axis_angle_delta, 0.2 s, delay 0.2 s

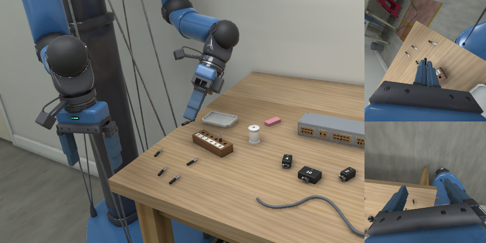R 405 -333 110, 4 -1 -100, -88 -47 -3, 94. L 391 -46 89, 2 -67 -74, -55 61 -56, 5. Camera 1086 -644 539, -69 57 -45, 67 73 -12

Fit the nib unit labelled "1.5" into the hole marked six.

right position: 0.0 0.0 0.0
left position: 2.2 0.8 0.9; rotation: -0.02 -0.51 -0.86 41.4; gripper: 0.0
